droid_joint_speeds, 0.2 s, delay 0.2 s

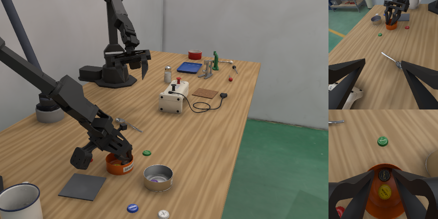R joints 31 11 124 44 24 113, 390 -202 830, 24 48 -85, 88 -48 -2, 33. L joints 53 -8 125 22 17 137, 300 110 959, 35 -65 -68, -93 -29 -20, 66. Camera 703 -908 1332, -24 88 -41, 96 28 2

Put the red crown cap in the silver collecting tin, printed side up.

[0.29, -0.27, -0.06, -1.13, 0.60, 1.15, 0.45, 0.00, 0.00, 0.00, 0.00, 0.00, 0.00, 0.00]
